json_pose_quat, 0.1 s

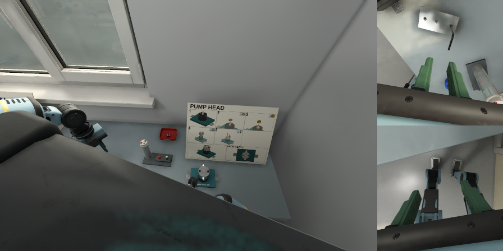R 172 77 128, 1 0 -100, 30 -95 0, 70. L 261 507 166, -3 -9 -100, 94 -34 0, 26. Base. Head 22 48. Camera 83 30 721, 62 25 -74, 37 -93 0
{"right": {"position": [0.172, 0.077, 0.128], "rotation": [0.001, 0.988, 0.154, 0.005], "gripper": 0.070}, "left": {"position": [0.261, 0.507, 0.166], "rotation": [0.027, 0.818, 0.574, -0.037], "gripper": 0.026}, "base": [0.000, 0.000, 0.000], "head": [0.384, 0.839]}

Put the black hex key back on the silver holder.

{"done": true}
